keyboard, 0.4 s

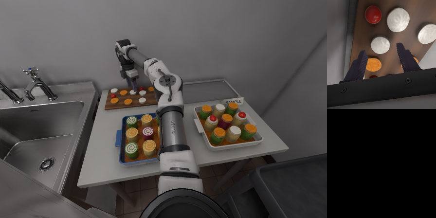R -186 450 636, 0 100 -2, 64 -1 -77, 58. Base. Head 22 45. Camera 510, 0 71 71, 100 0 0

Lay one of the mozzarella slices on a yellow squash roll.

> f3 w1
